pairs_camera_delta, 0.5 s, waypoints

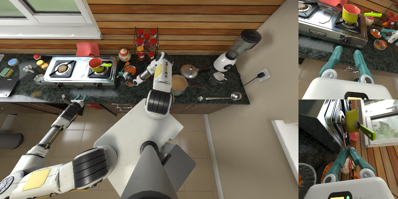R -260 -233 902, -85 -40 34, -18 -39 -90, 2. L -493 -23 736, 0 -67 74, 100 1 0, 29. Camera 913, 0 -36 -93

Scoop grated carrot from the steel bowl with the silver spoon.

R: position x=-37 y=-17 z=-80 rotation rx=+0.9 ry=-2.7 rz=-1.0 grip=-2 | L: position x=+0 y=+0 z=+0
